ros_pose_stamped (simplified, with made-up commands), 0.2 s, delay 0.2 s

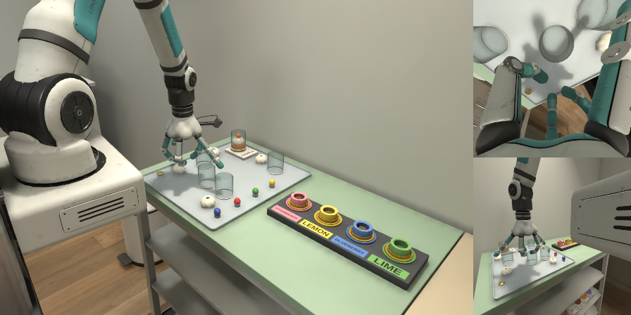R 427 231 86, 0 -1 -100, -99 -13 0, 32, tips 0 -24 132, 113 -37 129, 14 19 132, -14 19 133, -113 -36 129. Base. Camera -27 -618 581, 54 71 -45, 80 -60 0
pose: {position: {x: 0.4269, y: 0.2308, z: 0.0862}, orientation: {x: 0.750, y: -0.661, z: 0.004, w: 0.002}}
gripper: {position: 0.0317}
thumb: {thumb_x: 0.0000, thumb_y: -0.0238, thumb_z: 0.1324}
index: {index_x: 0.1125, index_y: -0.0365, index_z: 0.1295}
middle: {middle_x: 0.0139, middle_y: 0.0194, middle_z: 0.1323}
ring: {ring_x: -0.0140, ring_y: 0.0193, ring_z: 0.1329}
little: {little_x: -0.1126, little_y: -0.0364, little_z: 0.1294}
base: {forward: 0.0000, left: 0.0000, turn_left: 0.000}

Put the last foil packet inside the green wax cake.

pose: {position: {x: 0.3912, y: 0.3206, z: 0.0804}, orientation: {x: 0.809, y: -0.588, z: -0.001, w: 0.001}}
thumb: {thumb_x: 0.0000, thumb_y: -0.0242, thumb_z: 0.1323}
index: {index_x: 0.1126, index_y: -0.0365, index_z: 0.1294}
middle: {middle_x: 0.0141, middle_y: 0.0195, middle_z: 0.1323}
ring: {ring_x: -0.0148, ring_y: 0.0201, ring_z: 0.1328}
little: {little_x: -0.1125, little_y: -0.0363, little_z: 0.1295}
